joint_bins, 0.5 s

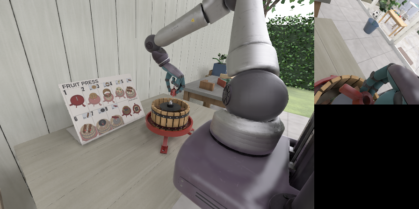R joints 58 44 56 96 127 -97 -18, 410 -221 1011, 1 0 -100, -86 -52 -1, 22, tips 15 28 124, 23 64 125, 5 65 125, -10 43 56, -22 42 51. Torso joints 717. Base. Camera 30 362 1233, 58 -70 -41, -75 -66 6

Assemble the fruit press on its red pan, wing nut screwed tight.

126 132 129 132 125 130 132 18 128 128 128 128 128 128 128 128 128 128 128 128 128 128 128 128 128 128 128
